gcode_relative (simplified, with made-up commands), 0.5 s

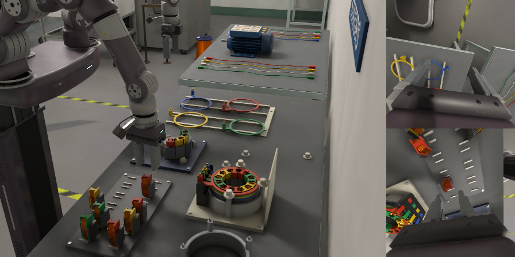R 485 -226 97, 0 1 -100, -99 16 0, 38. L 297 475 189, 0 0 -100, 0 100 0, 94. Base. Camera 893 -1087 687, -27 85 -46, 95 30 -1

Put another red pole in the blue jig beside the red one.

T1 G91 G1 X0.8 Y-18.7 Z-7.2 A0.0 B-0.2 C6.5 S38.0
